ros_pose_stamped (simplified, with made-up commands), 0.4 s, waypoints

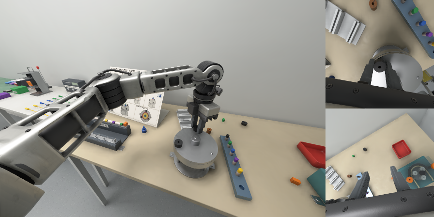R 461 -312 315, 56 -12 -82, -29 -96 -5, 50. L 474 6 121, 0 0 -100, -77 -64 0, 26. Base. Head 19 32. Camera 125 29 407, 81 27 -52, 32 -95 0
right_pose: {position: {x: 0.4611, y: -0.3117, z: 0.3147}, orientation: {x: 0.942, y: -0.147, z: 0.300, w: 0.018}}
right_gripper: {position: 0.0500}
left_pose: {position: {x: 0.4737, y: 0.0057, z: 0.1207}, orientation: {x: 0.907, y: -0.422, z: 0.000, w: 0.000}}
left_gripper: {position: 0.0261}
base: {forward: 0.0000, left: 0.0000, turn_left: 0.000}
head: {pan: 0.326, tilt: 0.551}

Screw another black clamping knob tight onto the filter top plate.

right_pose: {position: {x: 0.4610, y: -0.3116, z: 0.3148}, orientation: {x: 0.942, y: -0.147, z: 0.300, w: 0.018}}
left_gripper: {position: 0.0411}
base: {forward: 0.0002, left: 0.0000, turn_left: 0.000}
